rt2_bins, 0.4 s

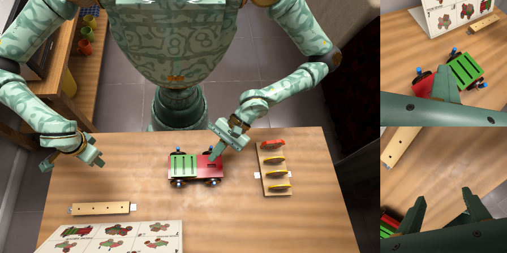R 419 -266 169, 0 1 -100, -53 -85 -1, 60. L 424 117 173, 56 -54 -62, -70 -72 0, 0. Base. Camera 641 29 885, -42 2 -91, 2 100 1

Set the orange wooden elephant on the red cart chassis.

0 128 128 128 128 128 128 116 128 128 128 128 128 128 255 128 128 125
